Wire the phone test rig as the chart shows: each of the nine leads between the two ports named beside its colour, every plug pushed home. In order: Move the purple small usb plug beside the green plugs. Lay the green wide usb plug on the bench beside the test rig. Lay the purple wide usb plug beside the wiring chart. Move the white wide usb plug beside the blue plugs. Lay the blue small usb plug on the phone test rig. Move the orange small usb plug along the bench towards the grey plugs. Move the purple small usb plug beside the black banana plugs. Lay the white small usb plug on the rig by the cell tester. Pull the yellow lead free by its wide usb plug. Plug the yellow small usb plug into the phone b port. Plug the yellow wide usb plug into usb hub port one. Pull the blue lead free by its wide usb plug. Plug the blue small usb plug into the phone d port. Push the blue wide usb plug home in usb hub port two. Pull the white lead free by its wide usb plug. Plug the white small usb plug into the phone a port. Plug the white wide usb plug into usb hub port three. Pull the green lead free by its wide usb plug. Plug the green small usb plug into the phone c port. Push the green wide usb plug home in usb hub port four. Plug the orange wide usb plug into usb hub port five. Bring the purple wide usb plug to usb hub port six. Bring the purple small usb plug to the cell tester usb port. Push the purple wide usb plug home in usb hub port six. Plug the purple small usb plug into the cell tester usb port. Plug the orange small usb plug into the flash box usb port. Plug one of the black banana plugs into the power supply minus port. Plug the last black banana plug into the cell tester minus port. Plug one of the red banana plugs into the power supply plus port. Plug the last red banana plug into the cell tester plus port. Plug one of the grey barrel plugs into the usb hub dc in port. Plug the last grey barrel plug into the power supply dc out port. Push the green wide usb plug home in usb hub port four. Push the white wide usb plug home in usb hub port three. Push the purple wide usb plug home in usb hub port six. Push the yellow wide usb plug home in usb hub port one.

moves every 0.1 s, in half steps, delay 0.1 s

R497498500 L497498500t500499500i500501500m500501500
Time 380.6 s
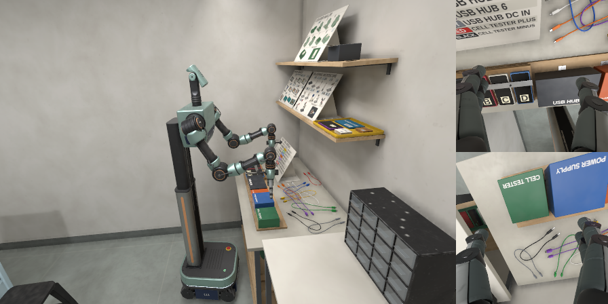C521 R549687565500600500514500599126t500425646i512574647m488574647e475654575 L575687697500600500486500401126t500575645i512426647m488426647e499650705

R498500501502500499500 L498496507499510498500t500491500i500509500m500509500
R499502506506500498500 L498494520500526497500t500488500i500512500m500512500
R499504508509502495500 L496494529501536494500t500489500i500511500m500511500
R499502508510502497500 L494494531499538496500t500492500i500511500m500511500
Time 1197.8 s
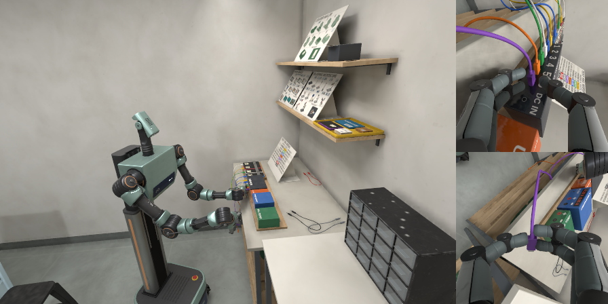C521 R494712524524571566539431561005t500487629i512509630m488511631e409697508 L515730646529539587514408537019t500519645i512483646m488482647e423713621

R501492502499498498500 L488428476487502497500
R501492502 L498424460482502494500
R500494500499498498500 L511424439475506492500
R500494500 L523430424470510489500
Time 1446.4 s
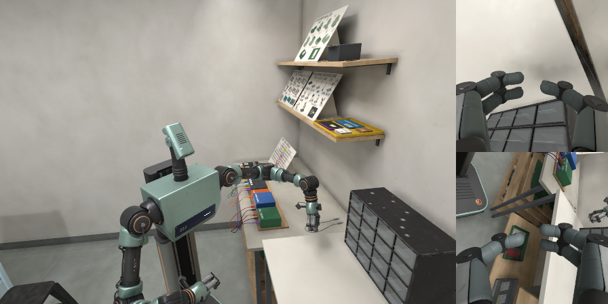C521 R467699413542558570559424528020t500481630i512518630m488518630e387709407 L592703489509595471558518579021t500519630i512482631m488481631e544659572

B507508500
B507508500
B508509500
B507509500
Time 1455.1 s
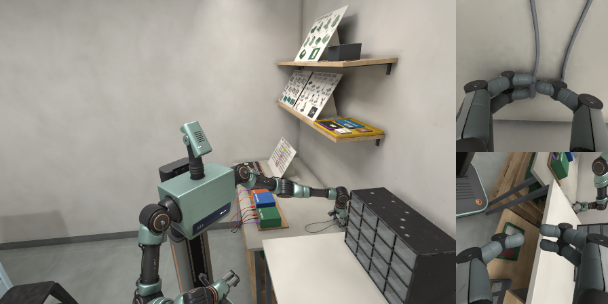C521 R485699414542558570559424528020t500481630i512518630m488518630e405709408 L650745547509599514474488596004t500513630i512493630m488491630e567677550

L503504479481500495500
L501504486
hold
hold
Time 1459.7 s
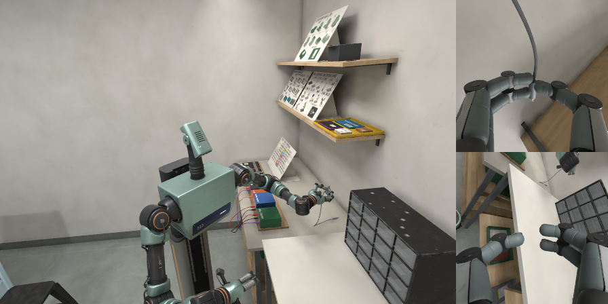C521 R504687407561542567565425489020t500481630i512518630m488518630e417709406 L623674536578497562444454569003t500512630i512493630m488491631e548682574

R512490495506506501500 L462426492521496475500
R510490497506506501500 L465426493518496477500
R509490495506506501500 L467426491515496480500
R511490494506506501500 L468424490510496481500
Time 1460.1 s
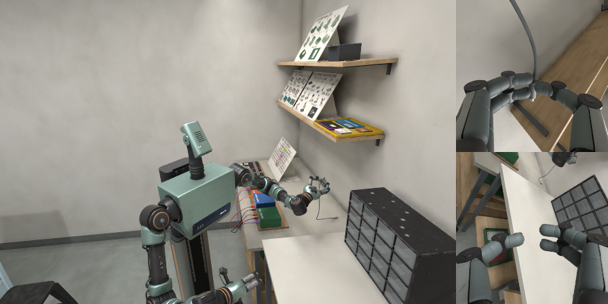C521 R506685406563540567565426483020t500481630i512518630m488518630e419709406 L615658534574476563434455560003t500512630i512493630m488491631e546685572

R511490494506506501500 L468424490504498483500
R509490495506508501500 L470422489501500486500
R509490495506508501500 L470420489498500488500
R509490495506506501500 L470420489494500489500
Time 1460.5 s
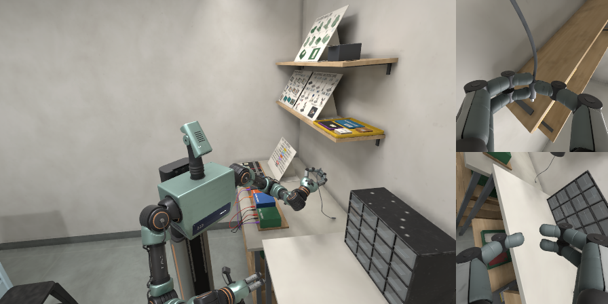C521 R509684404566537565564427476020t500481630i512518630m488518630e420709406 L609642532570465562428460557003t500512630i512493630m488491631e550684569

R511488494506506501500 L471420487490502491500
R512488495504506499500 L471418487485502492500
R510490497504506499500 L473424486485504494500
R505494496503504500500 L481452493491502495500
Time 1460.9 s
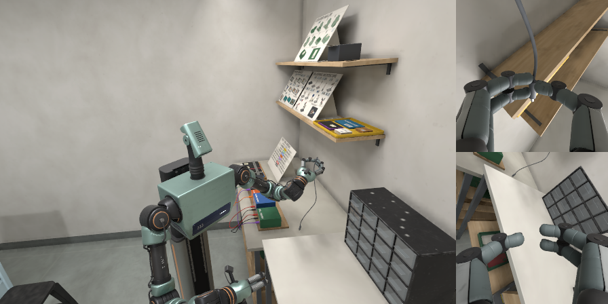C521 R512682403569535563563428471020t500481630i512518630m488518630e422709406 L603625529568465565427469560003t500512630i512493630m488491631e554689557

hold
hold
hold
hold
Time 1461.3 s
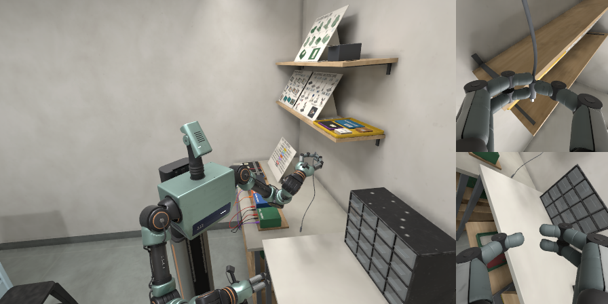C521 R513681402570534563563429469020t500481630i512518630m488518630e423709406 L601620528568467566427473562003t500512630i512493630m488491631e555692548

hold
L500500500
hold
hold
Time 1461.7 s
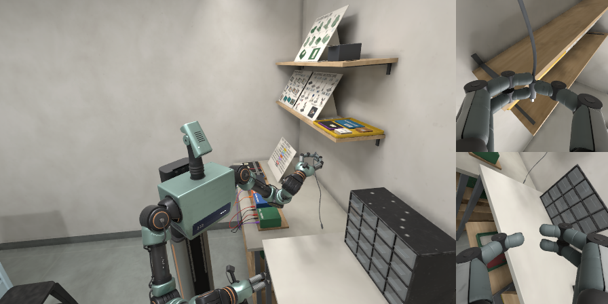C521 R513681402570534563563429469020t500481630i512518630m488518630e423709406 L601620528568467566427473562003t500512630i512493630m488491631e555692549

hold
hold
hold
hold
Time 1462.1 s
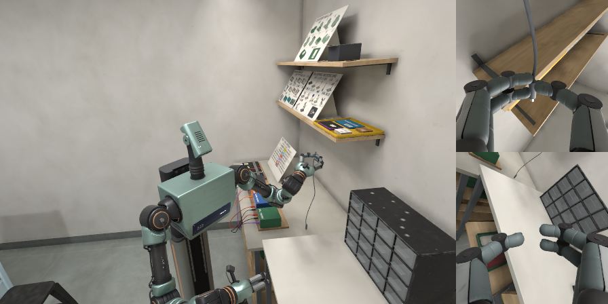C521 R513681403570534563563429469020t500481630i512518630m488518630e423709406 L601620528568467566427473562003t500512630i512493630m488491631e555692549

R503494500503502500500 L488466495489502499500
R507492496506504501500 L478432489479504499500
R511490491506506501500 L473416483473504499500
R511490491506506501500 L473416481472504497500
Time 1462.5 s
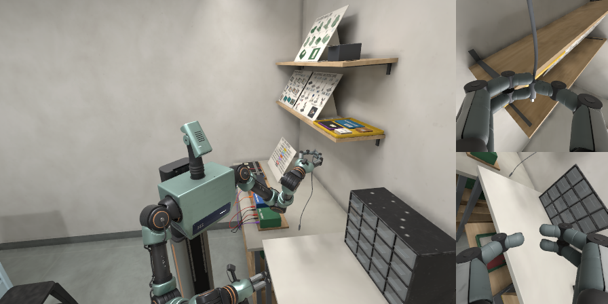C521 R514680403571533562563429467020t500481630i512518630m488518630e424709406 L600614527569472567427478565003t500512630i512493630m488491631e557694534

R509488495506506501500 L475418482472504497500
R509488498506506501500 L480424483473506499500
R510488497506506501500 L496448470482516500500
R510488497506506501500 L513472456490530501500
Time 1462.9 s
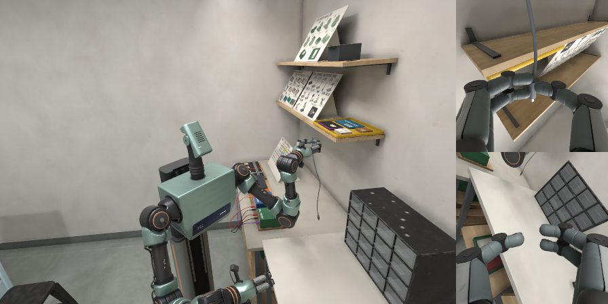C521 R517678401573531560561431461020t500481630i512518630m488518630e426708406 L595598523571486569430492571003t500512630i512493630m488491631e559683495

R512490495506506501500 L521484446494536499500
R513488497506506501500 L521484441494538499500
R512488495506506501500 L517482436497538500500
R509488495506506501500 L513478432499538498500
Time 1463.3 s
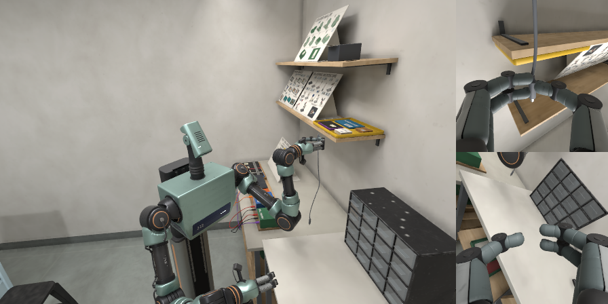C521 R520676399576529559560434455020t500481630i512518630m488518630e428708406 L599593511585490551448497585003t500512630i512493630m488491631e555677482

R511490494506506501500 L511474429500540497500
R512490495504506502500 L508474425499538496500
R512488495504506502500 L507474421499538496500
R510488497506506501500 L506472420502538496500
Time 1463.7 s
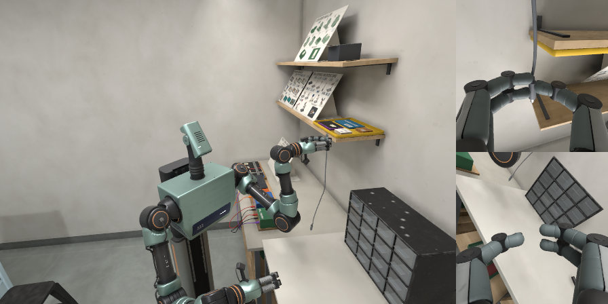C521 R522674398578528556559436450020t500481630i512518630m488518630e430708406 L602588495596489526474498596003t500512630i512493630m488491631e552673475

R512488495506506501500 L501470416502540496500
R512488495506506501500 L498470413502540496500
R512488495506506501500 L497472412503538495500
R512488495506508501500 L496474407503538495500
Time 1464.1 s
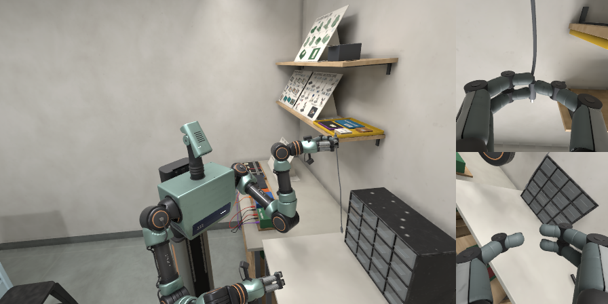C521 R525672397580526554557439445020t500481630i512518630m488518630e433707406 L603582476599487499501498600003t500512630i512493630m488491631e549669470

R512488495506508501500 L493476404503540495500
R512490495504506499500 L490476404502538496500
R512488495504506499500 L488480401503538497500
R512488495506506501500 L486482399506538498500
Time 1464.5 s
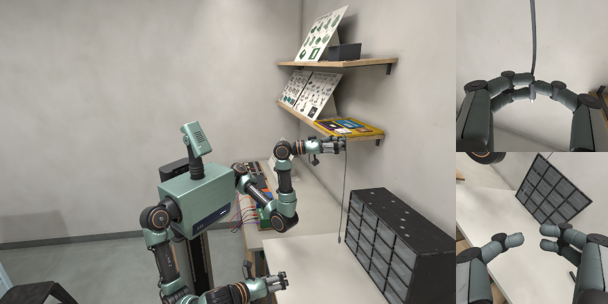C521 R528670395583524551554441440020t500481630i512518630m488518630e435707407 L602577455595484472528495596003t500511629i512493630m488491631e546665466

R512488495506506501500 L487486397506540498500
R512488495506506501500 L486492399506538501500
R512488495506506501500 L486496399507538502500
R512488495506506501500 L485498398507538502500
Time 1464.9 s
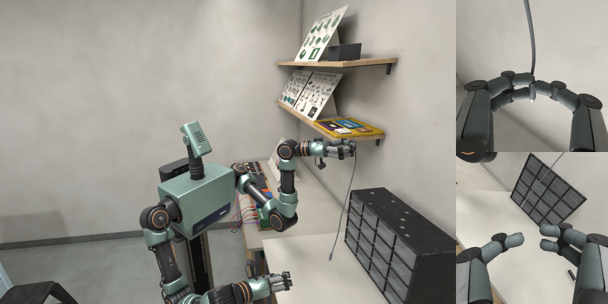C521 R531668394585522548552444435020t500481630i512518630m488518630e437706407 L600575432583485447553491585003t500511629i512493630m488491631e545662464

R512488495506506501500 L485504398507538502500
R512488495506506501500 L484508396507540505500
R512488495506506501500 L484510396506540508500
R512488495506506501500 L483512402506538508500
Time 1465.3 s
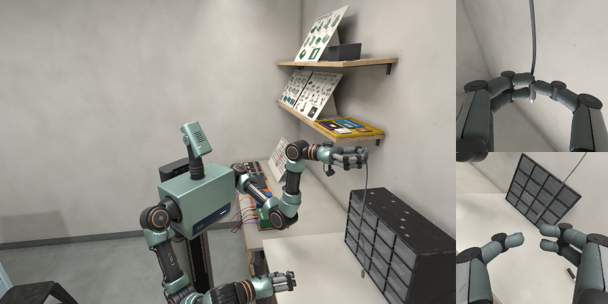C521 R534666392586521546549447431020t500481630i512518630m488518630e440705407 L596576409566491425574489566003t500512630i512493630m488491631e545659463

R512486495506506501500 L482514403506538508500
R512488495506506501500 L482516406506536508500
R512488495506506501500 L481514412505536509500
R511488494504506502500 L480512420504534507500
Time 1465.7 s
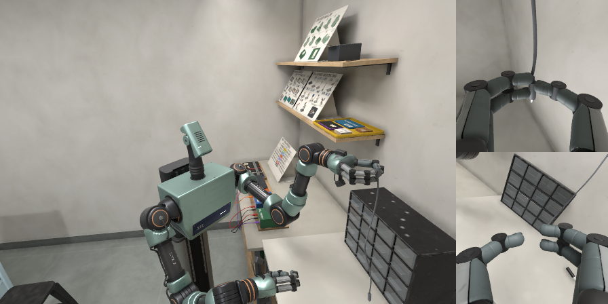C521 R537664391588519543547450427020t500481630i512518630m488518630e442704407 L592579387544498410589492544003t500512630i512493630m488491631e546654462

R509488495503506500500 L481506430502530506500
R509490498503504500500 L480504439501528507500
R507492499503504500500 L479498447499524506500
R506492498503504500500 L480494454499522506500
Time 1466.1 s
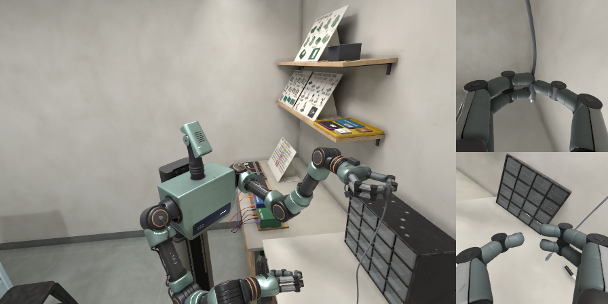C521 R539662389590519540544453424020t500481630i512518630m488518630e444704408 L588582371523502403597496523003t500512630i512493630m488491631e547647461

R504492499503502500500 L480492460498520504500
R504492499503502500500 L480490467497516503500
R504494499503502500500 L480490473498514501500
R503494500 L482488478497512500500
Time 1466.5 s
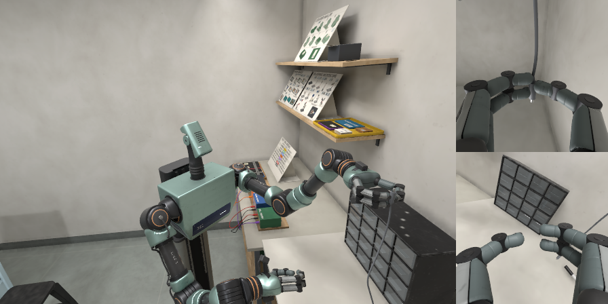C521 R541661388590518539543455422020t500481630i512518630m488518630e446703408 L584581362509501400600500509003t500512630i512493630m488491631e547641461

R501496502502502499500 L486488486497508500500
R501496502 L490490491497506500500
hold
L496498501
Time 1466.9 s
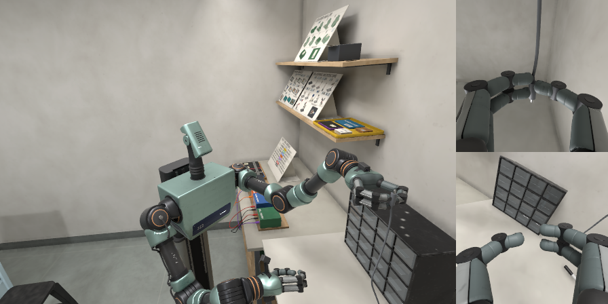C521 R541660388591517538541456421020t500481630i512518630m488518630e446703408 L581579357502500400600500502003t500512630i512493630m488491631e547636460

hold
hold
hold
hold
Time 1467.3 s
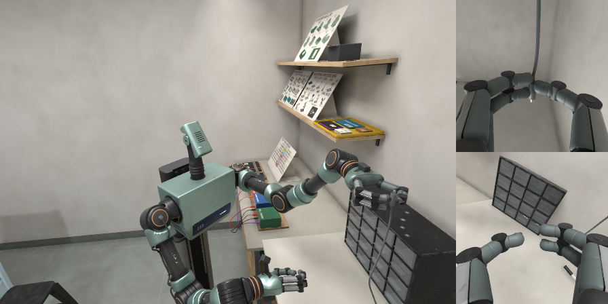C521 R541660388591517538541456421020t500481630i512518630m488518630e446703408 L581579357502500400600500502003t500512630i512493630m488491631e547636460

L497496505
R498498504
hold
L498498504
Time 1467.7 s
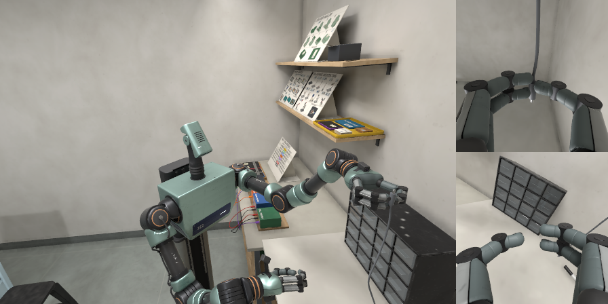C521 R541660388591517538541456421020t500481630i512518630m488518630e446703408 L580578357502500400600500502003t500512630i512493630m488491631e547636460

hold
hold
hold
hold
